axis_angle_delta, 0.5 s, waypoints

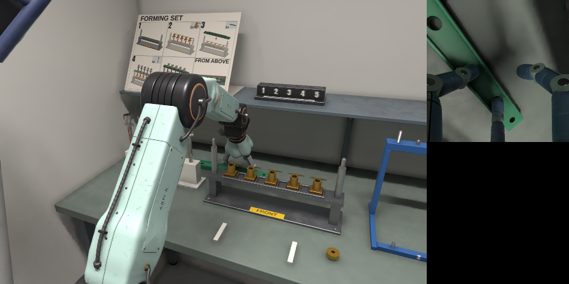R 646 6 32, 41 0 -91, 45 -87 21, 55, tips 0 -36 147, 31 18 147, -30 17 147. Base. Camera -235 -282 558, 82 37 -42, 40 -92 -3

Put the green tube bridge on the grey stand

position: -4.4 -4.8 -0.4; rotation: -0.01 1.00 0.00 8.6; gripper: 5.8; thumb: 0.0 -0.1 0.0; index: 0.1 0.0 0.0; middle: -0.4 0.2 0.1
base: 0.0 0.0 0.0
